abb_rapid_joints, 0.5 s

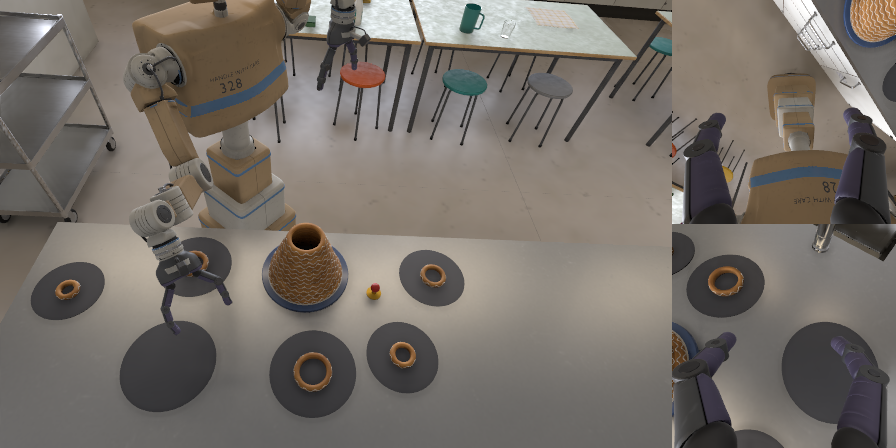R joints 47 10 39 84 17 -85 44, 557 -574 158, 68 -16 -71, -24 -97 0, 106, tips 0 -61 146, 0 61 146. L joints 155 -16 -146 63 -41 86 -94, 399 71 412, 1 0 -100, 0 -100 0, 126, tips 0 75 146, 0 -74 147. Torso joints 577. Base. Camera 1000 -740 994, -36 53 -77, 77 63 8
T_ROB_R: MoveAbsJ [46.7,9.6,39.2,83.7,16.7,-85.5,43.8], vmax, fine, tool0;
T_ROB_R: g_MoveTo 105.8;
T_ROB_R: Set_thumb [0.0,-61.4,145.9];
T_ROB_R: Set_index [0.0,61.1,146.4];
T_ROB_L: MoveAbsJ [155.2,-15.5,-146.1,62.6,-41.4,86.4,-94.5], vmax, fine, tool0;
T_ROB_L: g_MoveTo 126.1;
T_ROB_L: Set_thumb [0.0,74.5,146.0];
T_ROB_L: Set_index [0.0,-74.1,146.5];
Set_torso [576.9];
Set_base [0.0,0.0,0.0];

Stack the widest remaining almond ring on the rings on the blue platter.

T_ROB_R: MoveAbsJ [48.6,13.2,57.0,68.4,4.7,-68.6,41.1], vmax, fine, tool0;
T_ROB_R: g_MoveTo 106.1;
T_ROB_R: Set_thumb [0.0,-61.5,145.9];
T_ROB_R: Set_index [0.0,60.5,146.9];
T_ROB_L: MoveAbsJ [155.2,-15.4,-146.2,62.7,-41.4,86.4,-94.6], vmax, fine, tool0;
Set_base [-0.1,-0.1,0.0];
